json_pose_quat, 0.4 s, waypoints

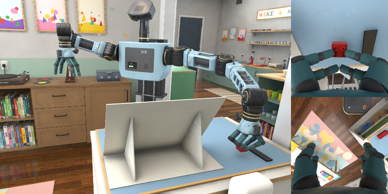R 426 -279 273, 0 0 -100, 0 100 0, 112, tips 19 -66 131, 19 66 131, -19 66 131, -19 -66 131. L 421 629 46, 0 0 -100, -59 81 0, 20, tips 19 18 109, 19 -18 109, -19 -9 105, -19 8 105. Base. Camera 1247 550 460, -88 -39 -27, -41 91 3
{"right": {"position": [0.426, -0.279, 0.273], "rotation": [0.001, 0.000, -1.000, 0.001], "gripper": 0.112, "thumb": [0.019, -0.066, 0.131], "index": [0.019, 0.066, 0.131], "middle": [-0.019, 0.066, 0.131], "ring": [-0.019, -0.066, 0.131]}, "left": {"position": [0.421, 0.629, 0.046], "rotation": [0.001, -0.311, 0.950, 0.002], "gripper": 0.020, "thumb": [0.019, 0.018, 0.109], "index": [0.019, -0.018, 0.109], "middle": [-0.019, -0.009, 0.105], "ring": [-0.019, 0.008, 0.105]}, "base": [0.000, 0.000, 0.000]}

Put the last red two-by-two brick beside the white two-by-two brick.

{"right": {"rotation": [0.000, 0.000, -1.000, 0.000]}, "left": {"position": [0.404, 0.596, 0.094], "rotation": [0.001, -0.172, 0.985, 0.001], "gripper": 0.005, "thumb": [0.019, 0.013, 0.107], "index": [0.019, -0.011, 0.105]}}
